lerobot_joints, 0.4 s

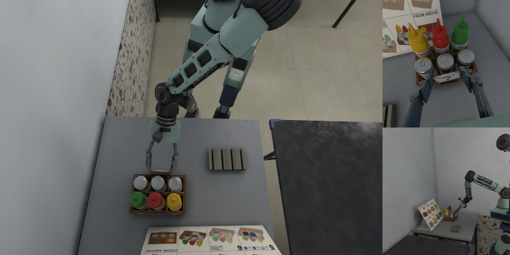R joints -36 59 -44 117 -45 -45 -134, 625 33 110, 63 16 -76, 39 -91 14, 69. Torso joints 408. Base. Camera 759 194 872, -39 -16 -91, -43 90 3
{"j1.pos": -35.9, "j2.pos": 58.9, "j3.pos": -44.5, "j4.pos": 117.0, "j5.pos": -44.7, "j6.pos": -45.1, "j7.pos": -134.1, "grip.pos": 50, "t1.pos": 408.4, "forward.pos": 0.0, "left.pos": 0.0, "turn_left.pos": 0.0}

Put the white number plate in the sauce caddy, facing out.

{"j1.pos": -31.0, "j2.pos": 58.6, "j3.pos": -42.4, "j4.pos": 114.6, "j5.pos": -50.9, "j6.pos": -48.0, "j7.pos": -130.1, "grip.pos": 43, "t1.pos": 408.4, "forward.pos": -0.2, "left.pos": -0.1, "turn_left.pos": 0.0}
